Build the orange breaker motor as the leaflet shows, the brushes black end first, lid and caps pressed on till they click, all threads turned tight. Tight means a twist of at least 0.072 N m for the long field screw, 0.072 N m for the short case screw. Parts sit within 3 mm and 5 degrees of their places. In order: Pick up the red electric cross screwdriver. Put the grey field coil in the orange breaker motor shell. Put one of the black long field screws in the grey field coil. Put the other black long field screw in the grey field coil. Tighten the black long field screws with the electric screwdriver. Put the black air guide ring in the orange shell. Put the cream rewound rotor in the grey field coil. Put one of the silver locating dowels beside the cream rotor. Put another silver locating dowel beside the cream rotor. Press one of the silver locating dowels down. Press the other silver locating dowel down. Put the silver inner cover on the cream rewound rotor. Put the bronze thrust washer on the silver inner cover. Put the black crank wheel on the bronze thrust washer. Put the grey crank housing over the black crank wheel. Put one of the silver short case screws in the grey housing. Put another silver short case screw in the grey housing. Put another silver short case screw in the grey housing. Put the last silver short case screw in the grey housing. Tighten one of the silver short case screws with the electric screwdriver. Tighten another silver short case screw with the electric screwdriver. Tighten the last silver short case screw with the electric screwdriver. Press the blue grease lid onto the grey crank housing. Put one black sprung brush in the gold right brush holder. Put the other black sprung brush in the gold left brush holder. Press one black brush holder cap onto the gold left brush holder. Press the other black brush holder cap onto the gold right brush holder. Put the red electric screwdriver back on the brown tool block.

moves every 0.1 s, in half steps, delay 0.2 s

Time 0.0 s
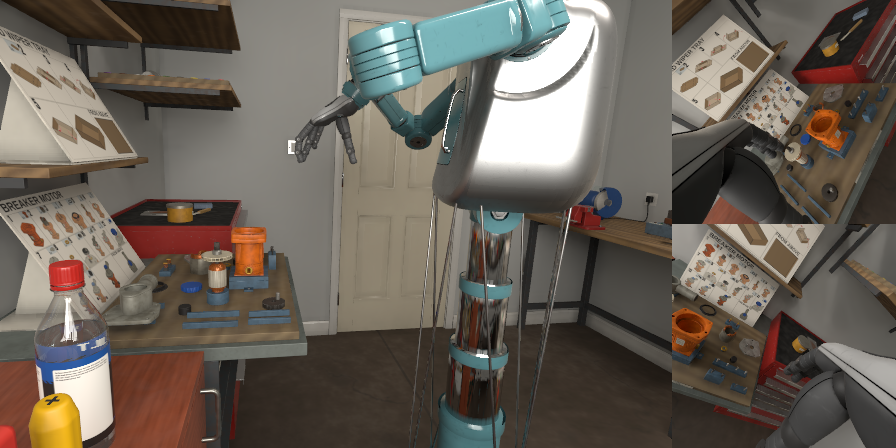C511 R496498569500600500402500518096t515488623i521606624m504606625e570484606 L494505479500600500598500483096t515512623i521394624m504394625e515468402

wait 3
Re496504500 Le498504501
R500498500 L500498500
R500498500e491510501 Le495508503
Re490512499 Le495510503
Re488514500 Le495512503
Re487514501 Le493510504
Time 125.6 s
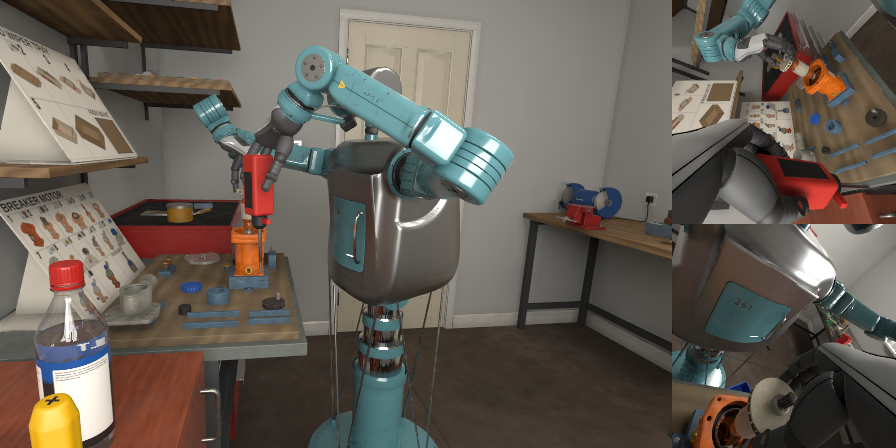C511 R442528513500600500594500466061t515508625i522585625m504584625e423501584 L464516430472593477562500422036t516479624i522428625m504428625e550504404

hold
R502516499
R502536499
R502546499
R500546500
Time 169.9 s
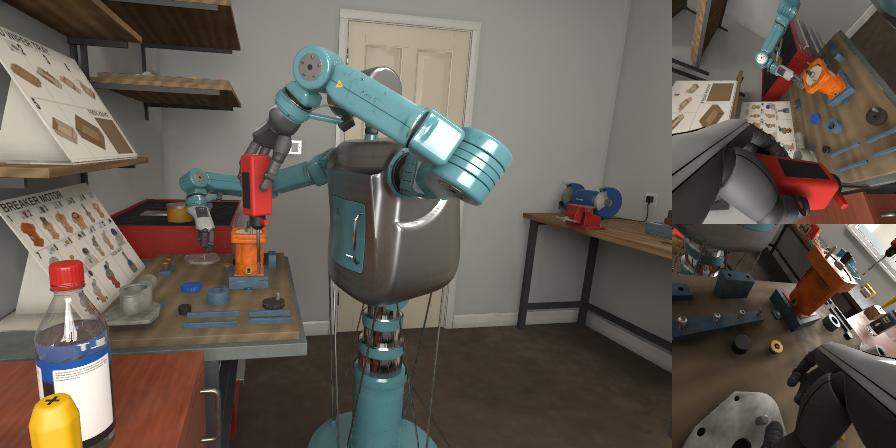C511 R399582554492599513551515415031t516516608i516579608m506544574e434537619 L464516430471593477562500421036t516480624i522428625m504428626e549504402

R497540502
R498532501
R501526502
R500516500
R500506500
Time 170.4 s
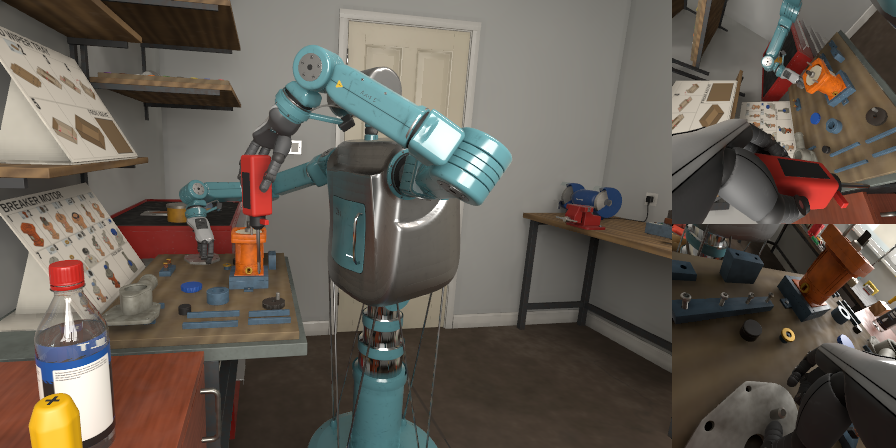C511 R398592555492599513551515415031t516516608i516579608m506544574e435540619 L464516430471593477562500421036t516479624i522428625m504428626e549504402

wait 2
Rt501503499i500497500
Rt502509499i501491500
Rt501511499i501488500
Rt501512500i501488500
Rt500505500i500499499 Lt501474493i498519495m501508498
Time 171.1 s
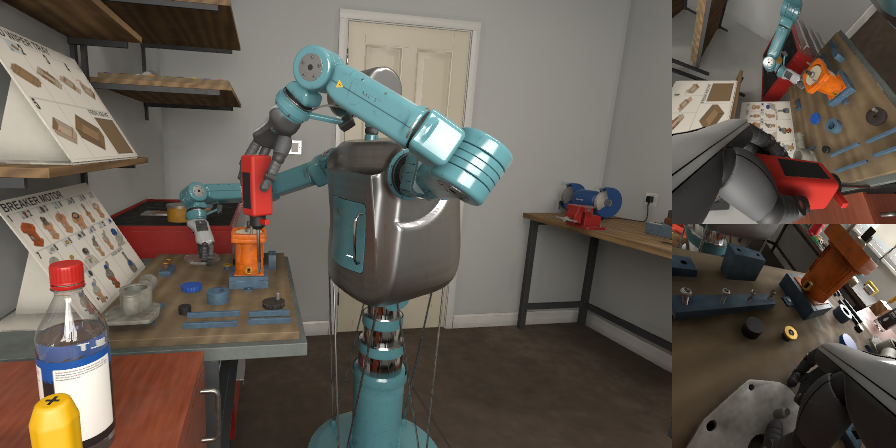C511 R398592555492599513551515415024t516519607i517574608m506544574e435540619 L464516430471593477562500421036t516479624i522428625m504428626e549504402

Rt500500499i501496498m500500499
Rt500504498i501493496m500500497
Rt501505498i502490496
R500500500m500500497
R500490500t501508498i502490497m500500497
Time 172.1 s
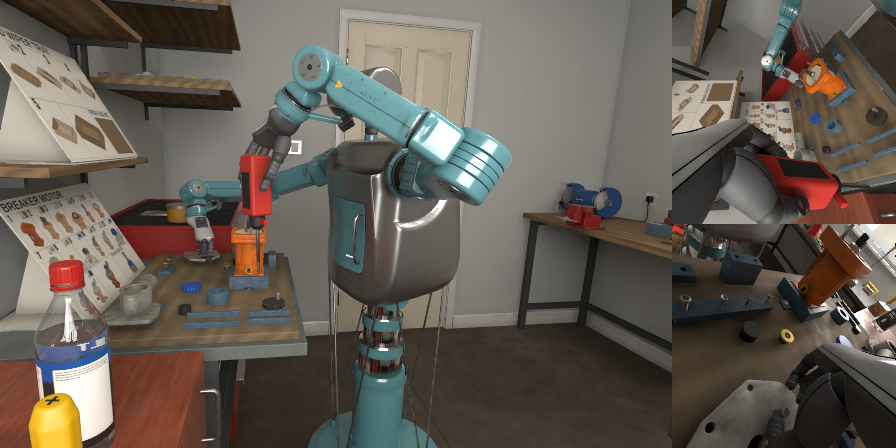C511 R398587555492599513550515415021t517521606i517571608m506544568e434538619 L464516430472593477562500421036t516479624i521428626m505428626e549504402

R521404473500534500500
R522396470500538500500m501500497
R523394469500540500500e488458500
R524398466499542498500
R528408462499548498500m500501499
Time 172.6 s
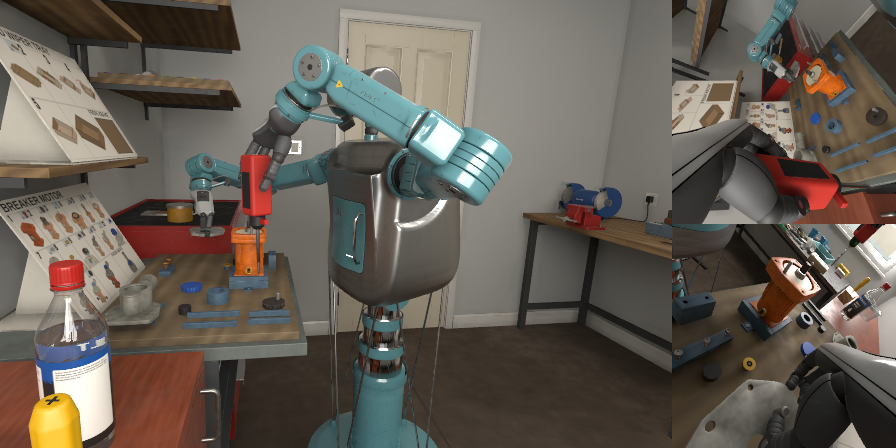C511 R403563548496599514525515404021t517521606i517571608m506544564e433529621 L464516430472593477562500421036t516479624i521428626m505428626e549504402

R532424457502554499500
R533444454502558499500
R533462454499558498500
R532476457499558498500
R532484457500558500500
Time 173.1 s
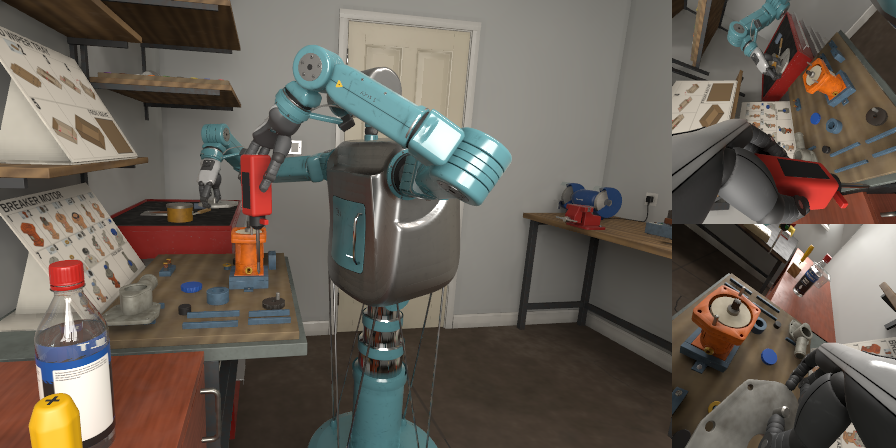C511 R411543537503599515478515404021t517521606i517571608m507545563e429522615 L464516430472593477562500421036t516479624i521428626m505428626e549504402

R533490454500556500500
R534494453499556498500
R534496456499558498500
R534498456500558500500e485468438
R534500456500558500500e489444441
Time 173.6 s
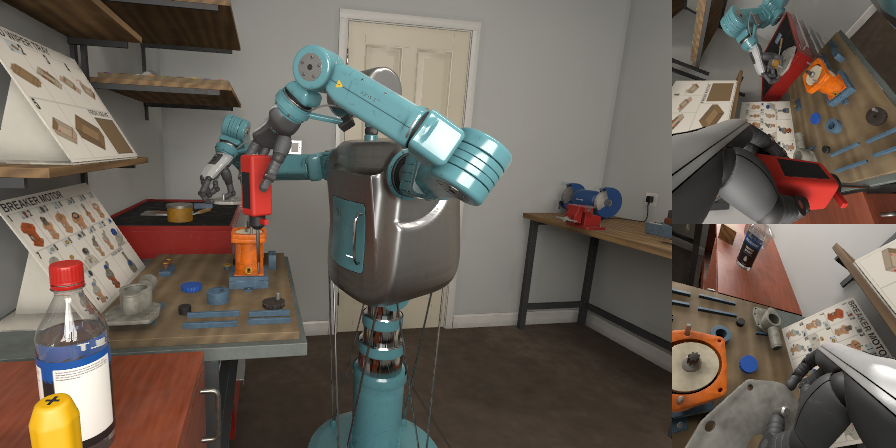C511 R420540525510599511433515428021t517522606i517571608m507545563e424519602 L464516430472593477562500421036t516479624i521428626m505428626e549504402

R534502456500558500500e494430438
R532510457499556498500e499438434
R528522462499550498500e503454440
R519536477500534500500e502476461
R510538489500518500500e502490480
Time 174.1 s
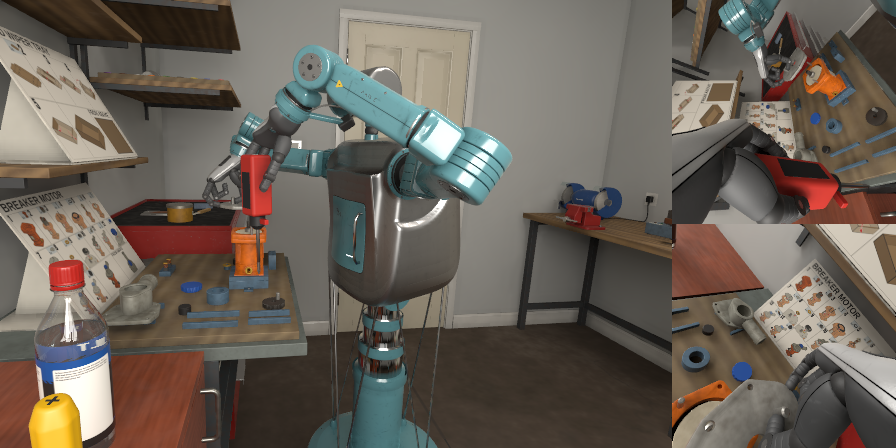C511 R429542513514599505406515471021t517522606i517571608m507545563e423504585 L464516430472593477562500421036t516479624i521428626m505428626e549504402

R503522498e501494494
R502504499
hold
hold
R500506500500502500500e500498500 Lt500474493i500519495
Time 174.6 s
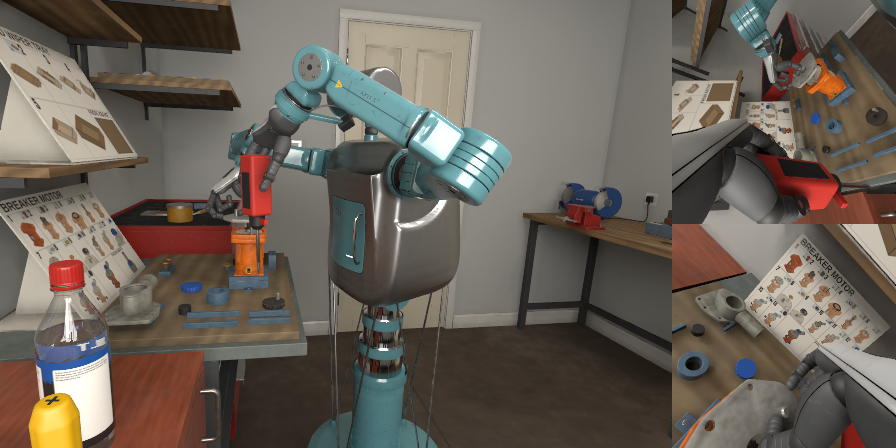C511 R431548511514599503403514483021t517522606i517571608m507545563e423502582 L464516430472593477562500421036t516479624i521428626m505428626e549505402

R500514500500504500500e502492499
R500516500e502492499
R500512500e501492502
Re501494502
R500500500
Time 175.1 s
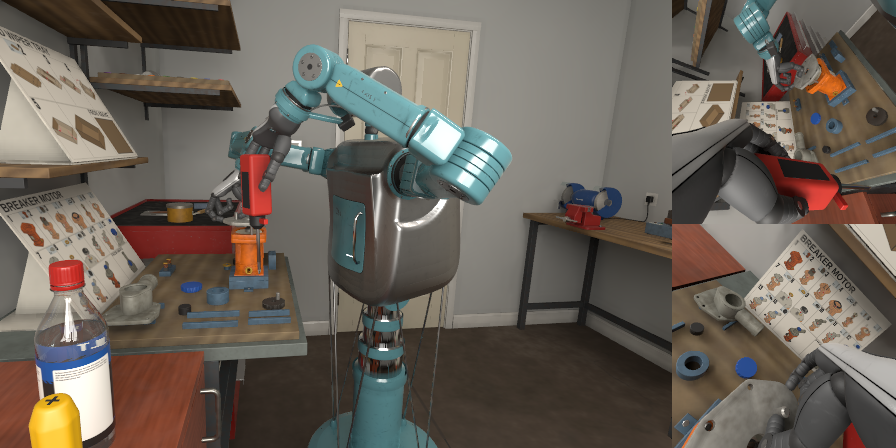C511 R431551511514599503402514484021t517522606i517571608m507545563e424501582 L464516430472593477562500421036t514480624i522429626m505428626e549505402

hold
Lt503473493
hold
R498500501
hold
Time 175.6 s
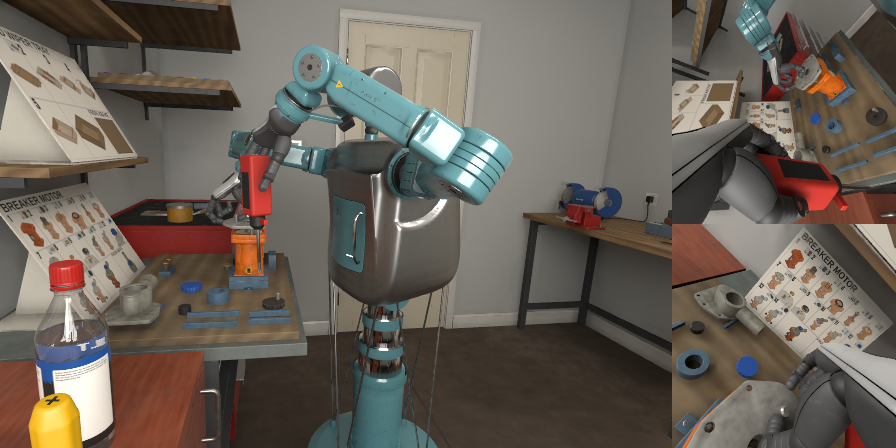C511 R431551511514599503402514484021t517522606i517571608m507545563e424501582 L464516430472593477562500421036t515480624i522429626m505428626e549504402

hold
R499498498
hold
R501498497
R502500499
R503500501
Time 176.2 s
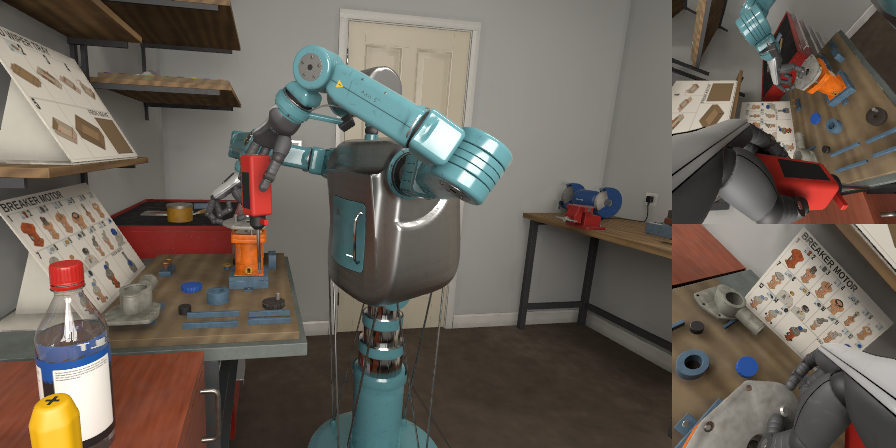C511 R431551510514599503402514484021t517522606i517571608m507545563e424501582 L464516430471593477562500421036t515480625i522429626m505428626e549504402

R504500502
Lt504473493
R502498503
hold
R499498503
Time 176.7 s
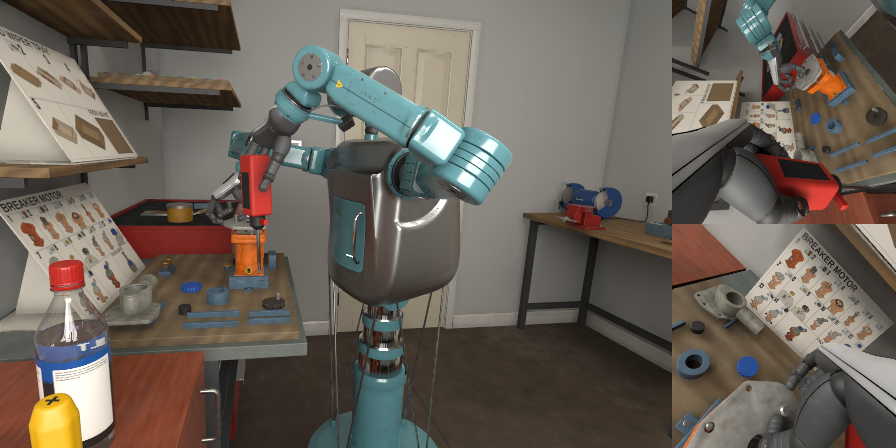C511 R431551511514599503402514484021t517522606i517571608m507545563e424501582 L464516430472593477562500421036t516480625i522428626m505428626e549504402

hold
R498500501
hold
R497500499
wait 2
R502498499t499507498
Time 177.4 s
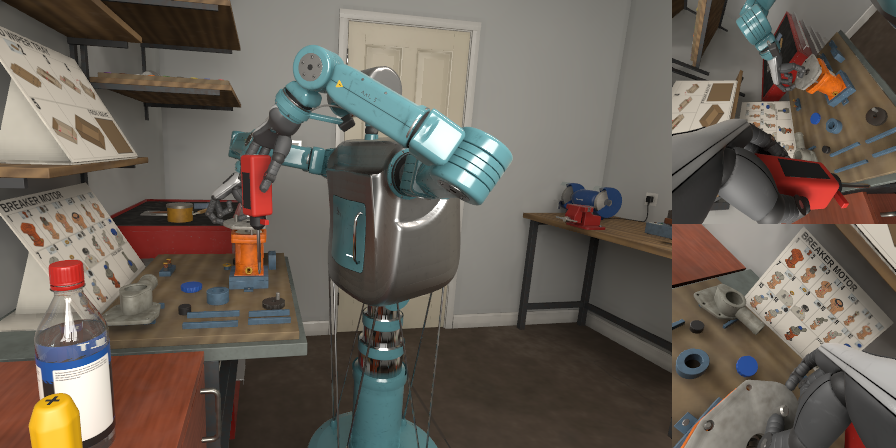C511 R431552511514599503402514484021t517522606i517571608m507545563e424501583 L464516430471593477562500421036t516480625i522428626m505429626e549504402

hold
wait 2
R498500501
R496500500
hold
R499498498
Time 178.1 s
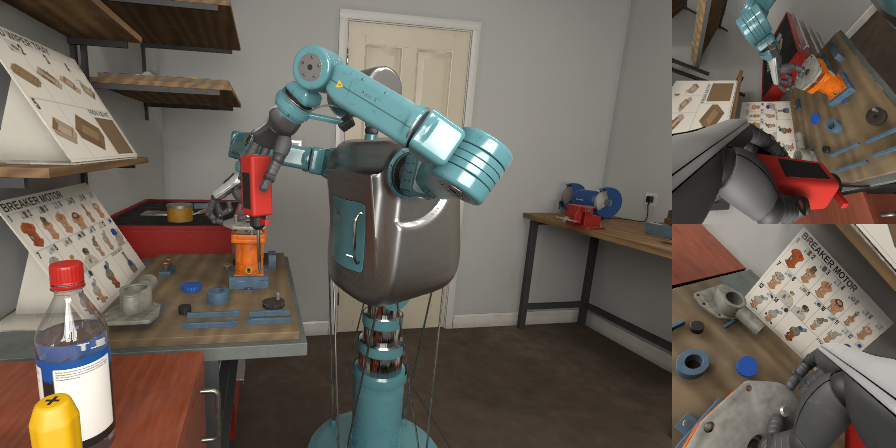C511 R431552511514599503402514484021t517522606i517571608m507545563e424501583 L464516430471593477562500421036t516480625i522428626m505429626e549504402

R501498497
R502500496
R503500498
R506500501
hold
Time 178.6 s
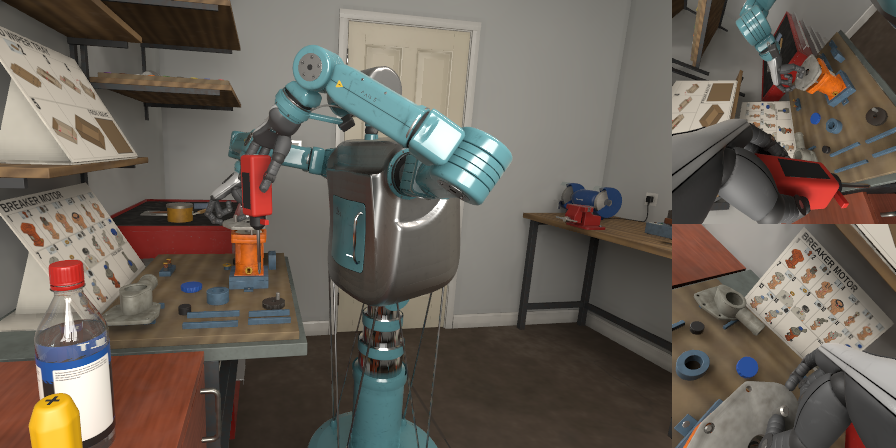C511 R431552510514599503402514484021t516522606i517571608m507545563e424501582 L464516430471593477562500421036t516480625i522428626m505429626e549504402

R505498504
R503498505
hold
R499500503
R498500504
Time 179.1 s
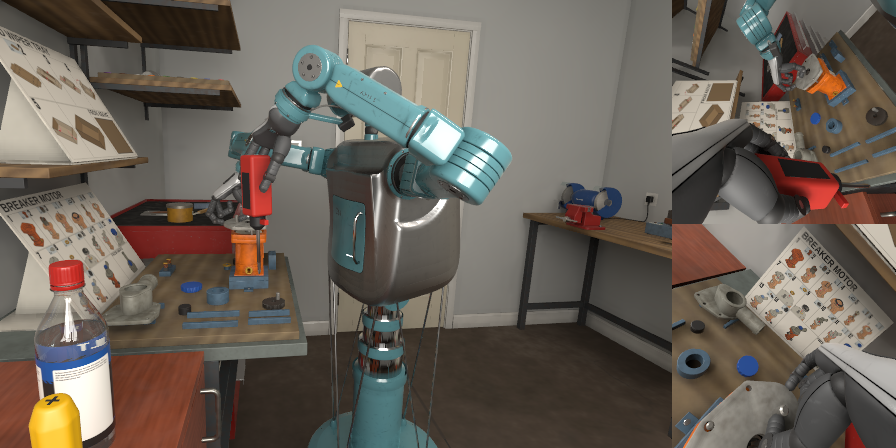C511 R431552511514599503402514484021t517522606i517571608m507545563e424501582 L464516430472593477562500421036t516480625i522428626m505429626e549504402

hold
R497500502
R496500500
R496498498
R501498497
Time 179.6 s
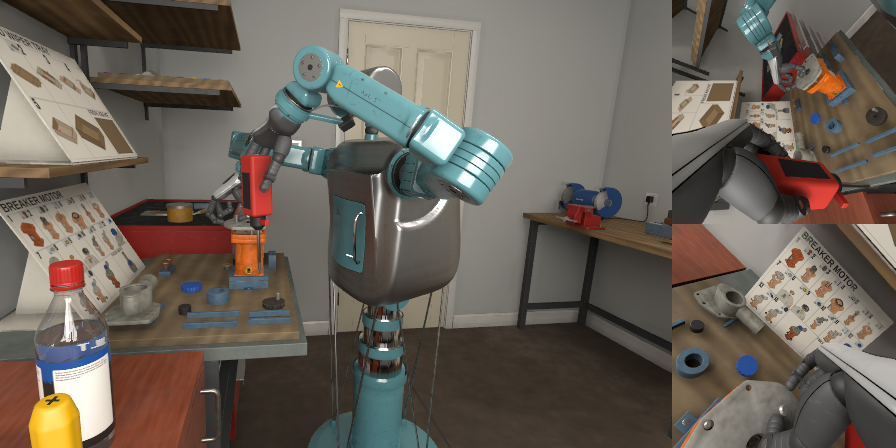C511 R431552511514599503402514484021t517522606i517571608m507545563e424501583 L464516430471593477562500421036t516480625i522428626m505429626e549504402

R503498498
hold
hold
hold
hold
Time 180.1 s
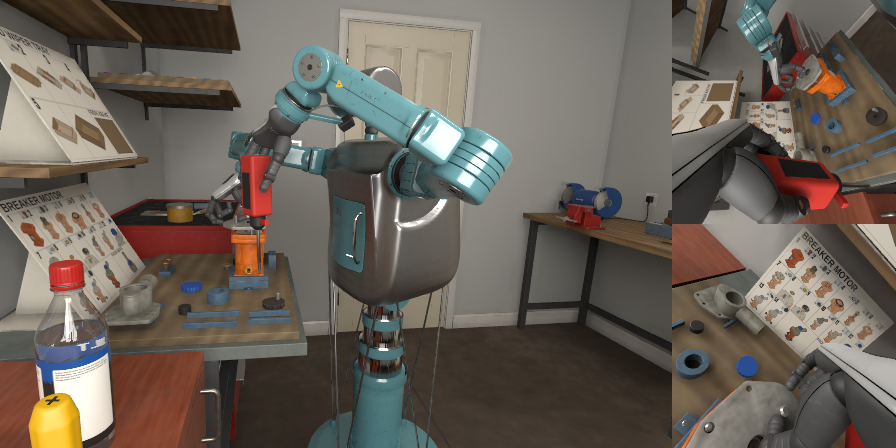C511 R431552511514599503402514484021t516522607i517571608m507545563e424501582 L464516430471593477562500421036t516480625i522428626m505429626e549504402

R500504500
R500508500
R501508502
hold
R500500500
hold
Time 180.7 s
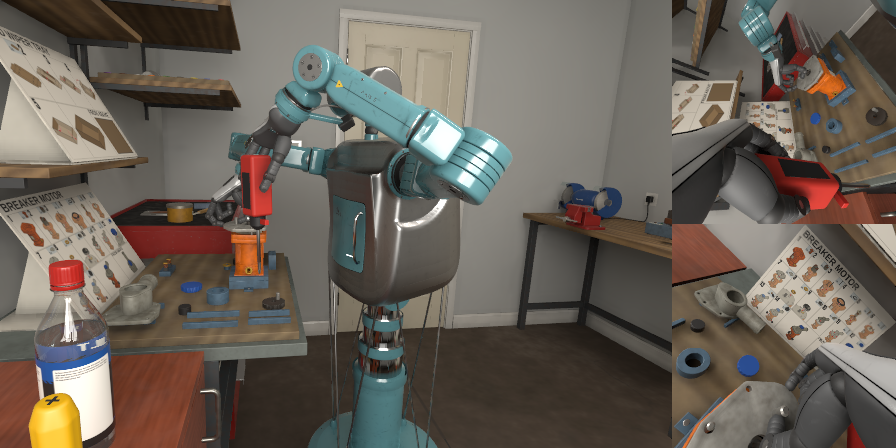C511 R431553511514599503402514484021t516522606i517571608m507545563e424502583 L464516430471593477562500421036t516480625i522428626m505429626e549504402

Rt500505499i501492497
Rt500502500i500497499
Rt500499500i500501500
Rt500499499
Rt500498499i500502500
Rt499497500i500502500
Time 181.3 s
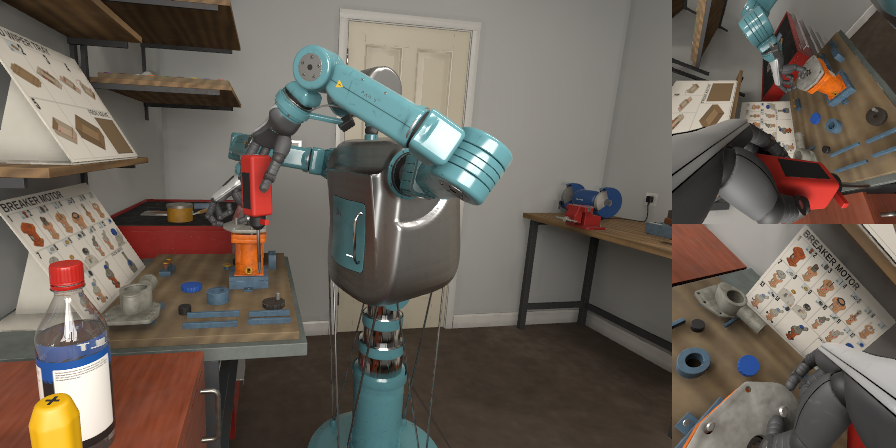C511 R431553511514599503402515484023t516521607i517572608m507545563e423502582 L464516430471593477562500421036t516480625i522428626m505429626e549504402

Rt498495501i499506500m500500502
Rt498495501i499505499m500499506
R501502502i500503499m500498507
Rt500497500m500499508
R501500502t502498500m500500506
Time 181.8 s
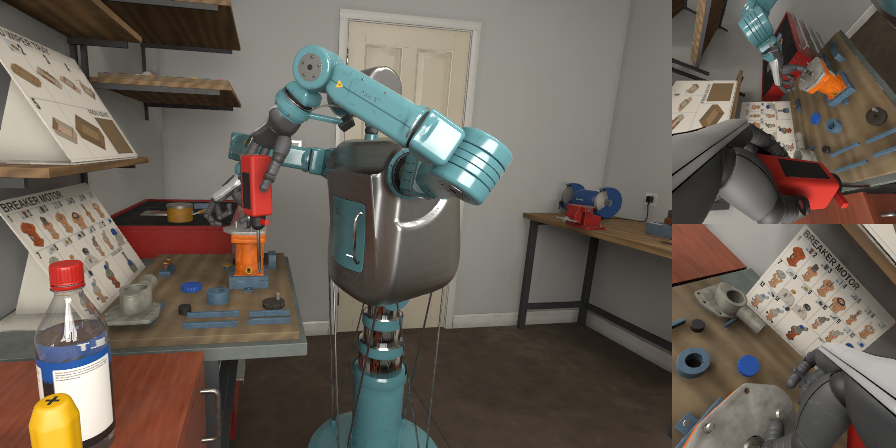C511 R431553511514599503402515484030t514516607i516577608m507544566e423502583 L464516430471593477562500421036t516480625i522428626m505429626e549504402

R500488500
R502472499
R502460499t501502499
R500458500m499500501
R500474500t500502499
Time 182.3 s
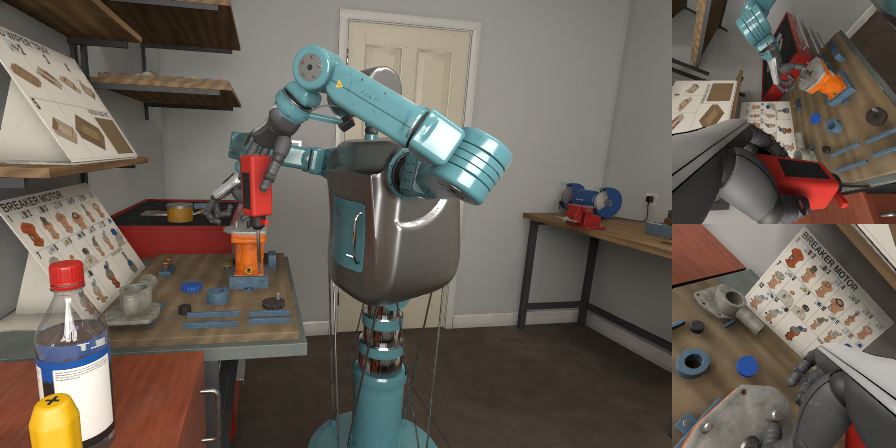C511 R431549511514599503402515484032t516514608i516578607m507544573e424500583 L464516430471593477562500421036t516480625i522428626m505429626e549504402

R500490500
hold
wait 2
Rt501498504i500503506m500500504
Rt503491512i501512514m499503522
Rt500482516i502522516m499525542
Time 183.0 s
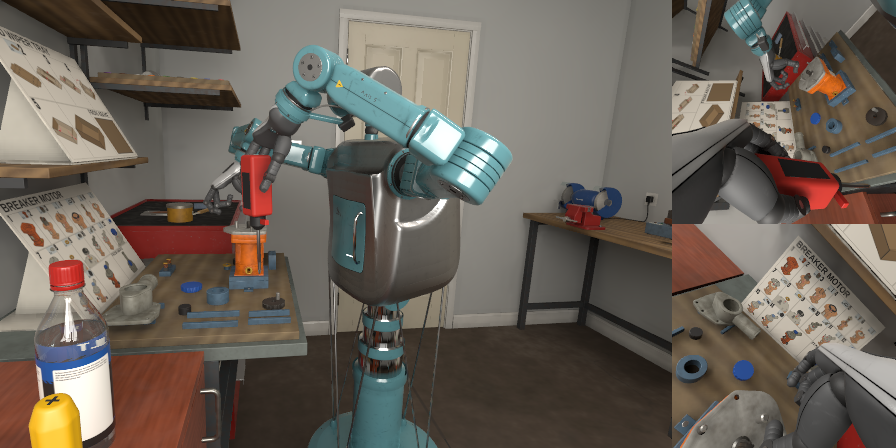C511 R431545511514599503402514484029t516516607i516578608m506544574e424498582 L464516430471593477562500421036t516480625i522428626m505429626e549504402

Rt497476512i504523510m500549544
Rt499481505i505512504m501558529
Rt501489501i505506500m501541511 Lt501473492
Rt500495500i504502500m501522501
hold
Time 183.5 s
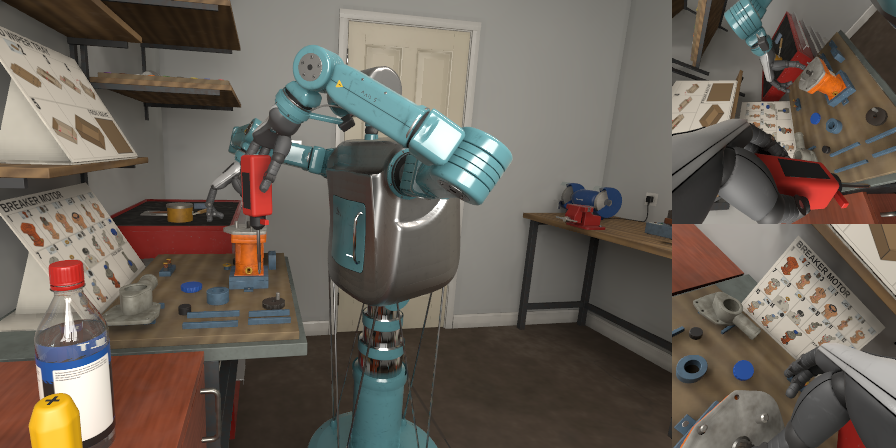C511 R431545511514599503402514484092t516491623i521604625m505593625e424498582 L464516430471593477562500421036t516480625i522428626m505429626e549504402

hold
hold
R493500516499476503500t499504501i500493501m500495500
R488500531498454504500t499510501i500487501m500489500
R486500539496444505500t500515501i500486501m500487500e503510588
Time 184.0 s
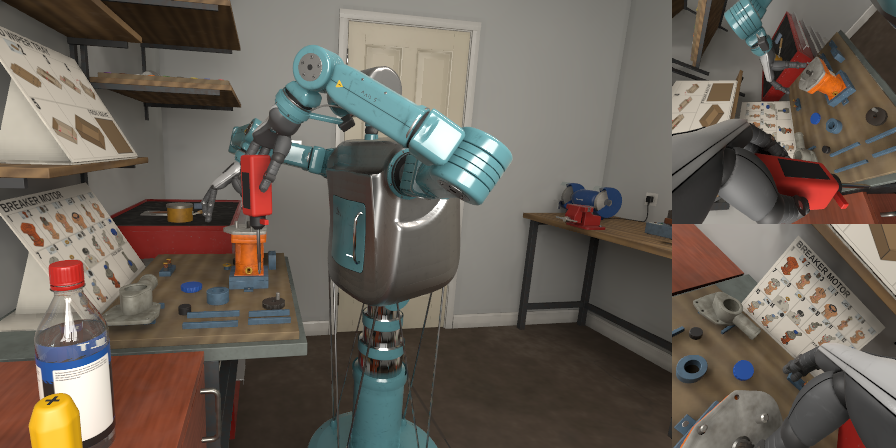C511 R431545511514599503403514482096t516488623i524606624m506606625e424498585 L464516430471593477562500421036t516479625i522428626m505428626e549504402

R486500539495444503500t500513500i500488500m500487500
R487500536497444502500t500511500i500489500m500487500
R487500536498442504500t500512500i500489500m500488500
R486502539496442505500t500514500i500489500m500488500
R486506539496444505500t500501500i500498500m500496500
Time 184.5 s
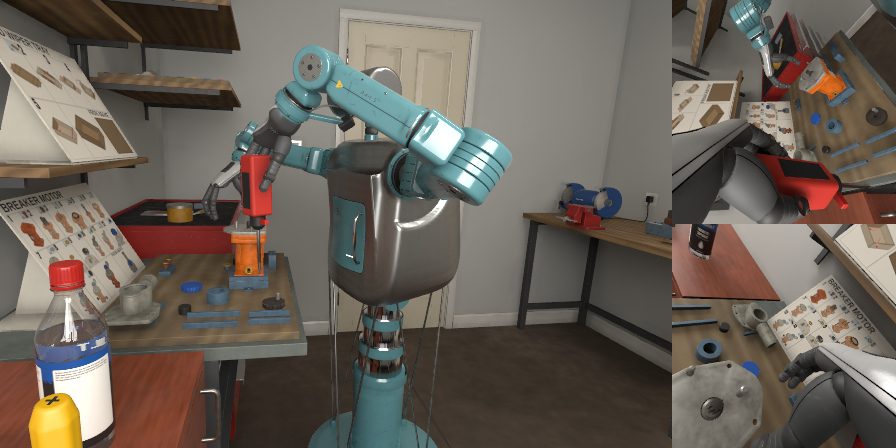C511 R427545521508600506424510436066t515506624i524586626m506587625e426503608 L464516430471593478562500421036t516480624i522428626m505428626e549504402

R488514538497444502500t500509499i500496499m500496499
R487524536497444502500t500499500i500498500m500498500
R485544537495444503500t500504500i500495500m500496500
R487566536495446503500t500503500m500496501
R487586532497452502500t500507500i500497500m500498500 Lt503473493
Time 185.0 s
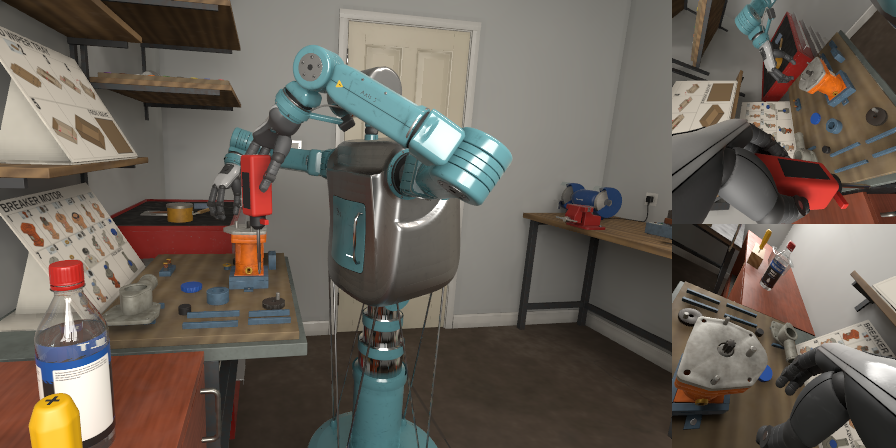C511 R423549531502600504466505406047t515516624i524577625m506579625e433511625 L464516430471593478562500421036t516480624i522428626m505428626e549504402

R489596528498458501500t501522496i499490498m500491498e514534519
R491594524498462501500t500503500i500498500m500498500e510528513
R492582521497468502500t500496500i500502500m500500501e506524506
R493568519498474501500
R494552513498480501500
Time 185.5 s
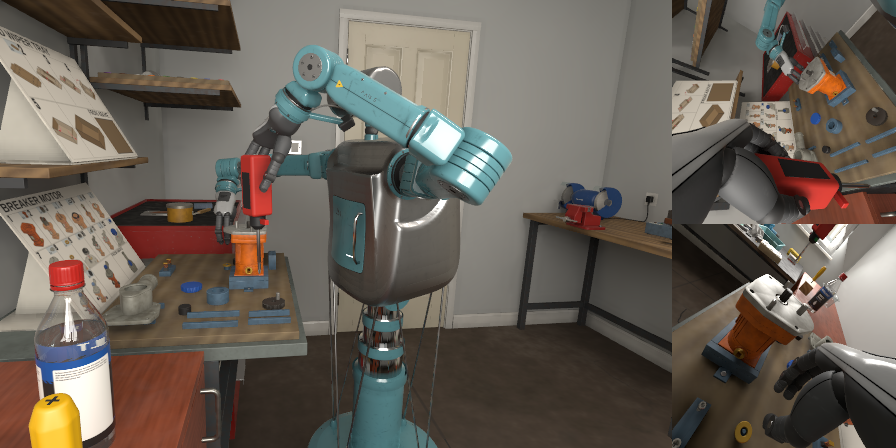C511 R420572538500600501506501400027t516528623i523570625m506572624e437520630 L464516430471593477562500421036t516480625i522428626m505428626e549504402

R497528507498488501500
hold
hold
hold
hold
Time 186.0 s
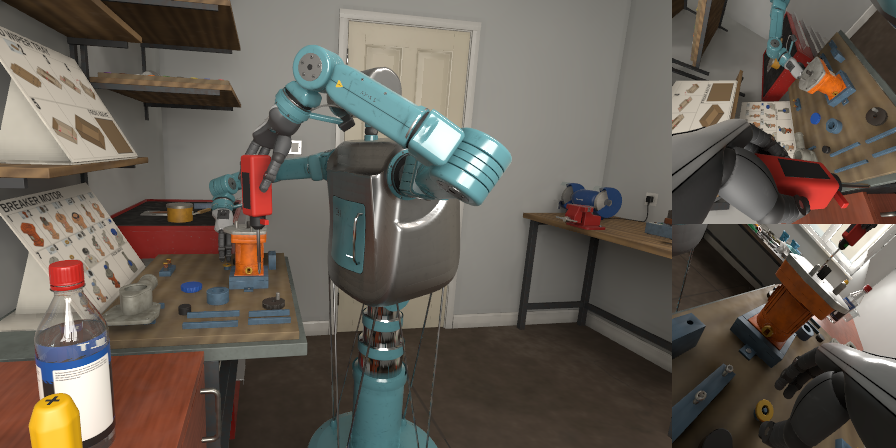C511 R419581540500600500518500402040t515520624i523575625m506574626e437523630 L464516430471593477562500421036t516480625i522428626m505428626e549505402

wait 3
R503514501
R503528501
R501532502
R500524500
R500514500
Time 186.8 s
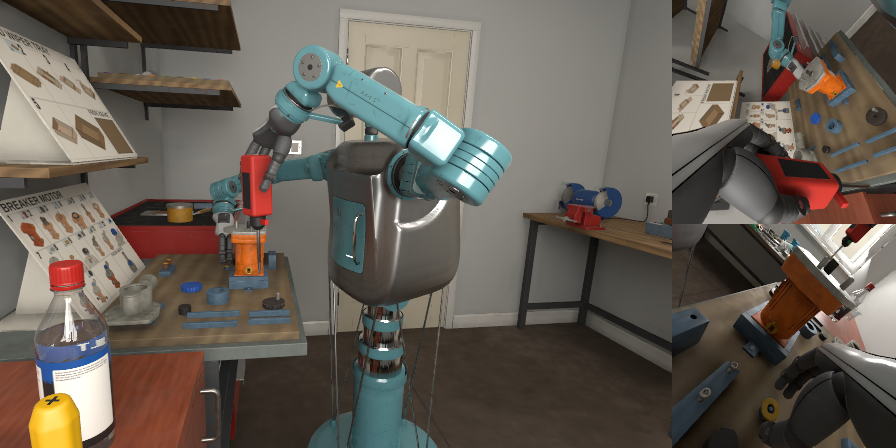C511 R420585541500600500518500402040t515520624i523575625m506574626e437524630 L464516430471593477562500421036t516480625i522428626m505428626e549505402

hold
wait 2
Rt500505500i500495500m500494499
Rt500511500i500490500m500488499
Rt500511500i500489500
Rt500501500i501500500m501500500
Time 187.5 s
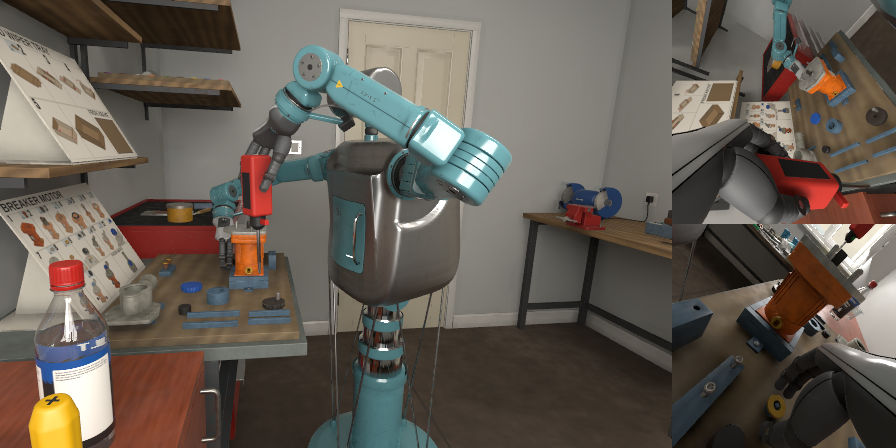C511 R420587540500600500518500402035t515522624i523572625m506572625e437525629 L464516430471593477562500421036t516480625i522428626m505428626e549505402

Rt500503499i500499499m500499499
hold
Rt500505500i500497500m500497500
Rt500503500i500498500
hold
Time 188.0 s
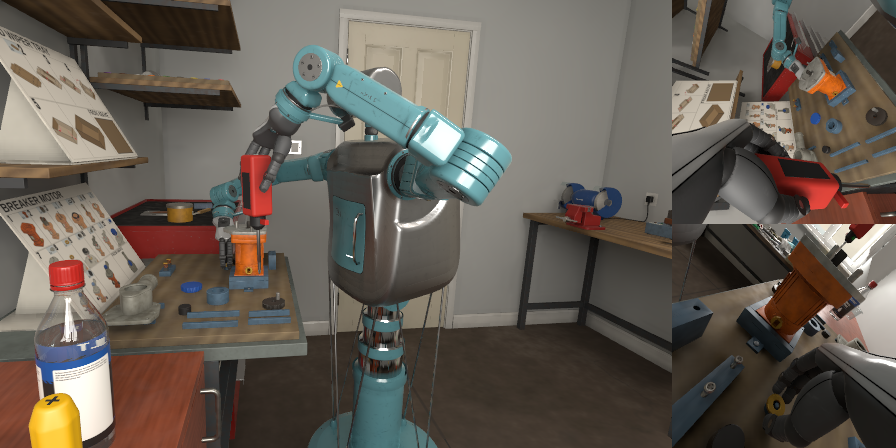C511 R419587540500600500518500402022t515529623i524566625m506565624e437525629 L464516430471593477562500421036t516480625i522428626m505428626e549505402

Rt500503499i500498499m500497499
R500496500i500498500
R500488500
R500480500t500504499
R501474502m500498500
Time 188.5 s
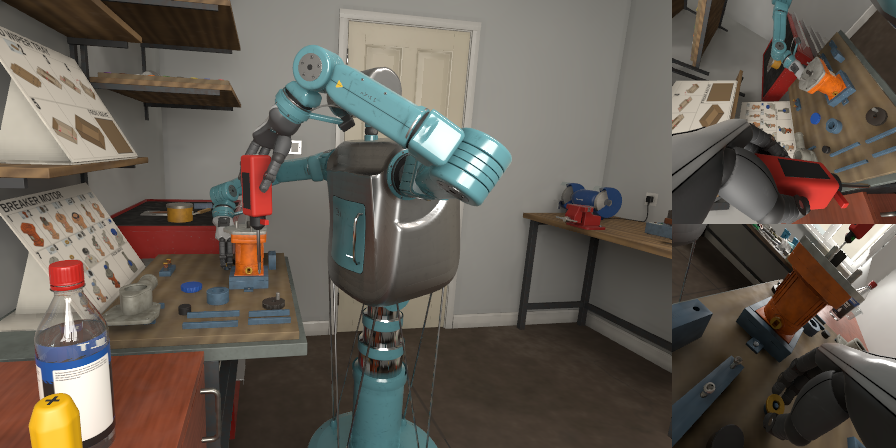C511 R419586540500600500518500402020t515529624i524565625m507564625e437525630 L464516430472593477562500421036t516480625i522428626m505428626e549505402

R502460499
R501436497
R501414497
R502398496e496464498
R504392495e494460494
